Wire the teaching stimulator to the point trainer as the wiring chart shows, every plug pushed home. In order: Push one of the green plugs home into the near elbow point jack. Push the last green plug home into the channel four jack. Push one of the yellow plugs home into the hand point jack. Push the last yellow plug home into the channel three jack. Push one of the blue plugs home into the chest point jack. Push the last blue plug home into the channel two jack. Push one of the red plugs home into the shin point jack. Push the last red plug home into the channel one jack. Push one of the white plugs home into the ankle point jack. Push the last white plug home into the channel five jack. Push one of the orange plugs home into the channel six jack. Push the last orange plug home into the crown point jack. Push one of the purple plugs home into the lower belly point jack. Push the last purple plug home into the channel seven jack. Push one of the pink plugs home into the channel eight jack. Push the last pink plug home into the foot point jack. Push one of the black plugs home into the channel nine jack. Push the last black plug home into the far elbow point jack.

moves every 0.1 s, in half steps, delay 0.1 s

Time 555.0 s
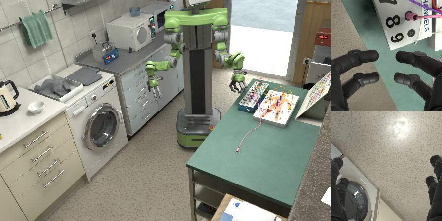C535 R452821768504600502538500407126t518426647i518574647m482574647r482426647e487780828 L608791703504598481559483421021t518519630i518481630m482482630r482519630e598764780

B545475500
B550473500
L498500500 B553471499
B555470499
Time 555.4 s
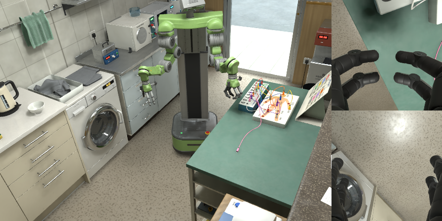C535 R438821749504600502538500407126t518426647i518574647m482574647r482426647e473780808 L594791683504598482559483421021t518519630i518481630m482482630r482519630e584764760

B557469499
B557468499
B555469500
B553471500
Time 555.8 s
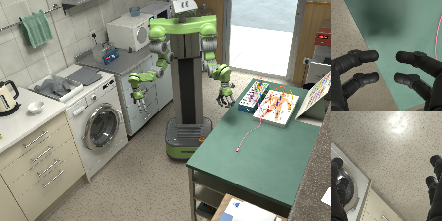C535 R421821726504600502537500407126t518426647i518574647m482574647r482426647e457780785 L577791660504598482559483421021t518519630i518481630m482482630r482519630e567764737

B549473499
L504498504500500500500 B544475499
B539479500
B533482500
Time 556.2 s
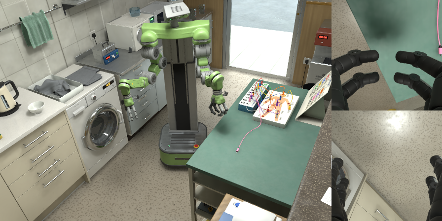C535 R407821707504600502537501407126t518426647i518574647m482574647r482426647e443780767 L562791640504598482559483421021t518519630i518481630m482482630r482519630e553764719

B525486499
B516491500
B508496500
hold
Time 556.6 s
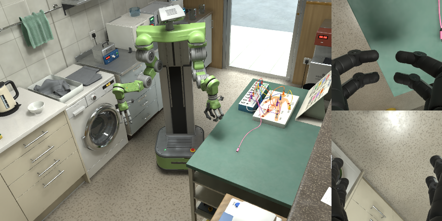C535 R400821698505600502537501407126t518426647i518574647m482574647r482426647e438780760 L556791631504598482559483421021t518519630i518481630m482482630r482519630e548764712

L504498504
hold
hold
hold
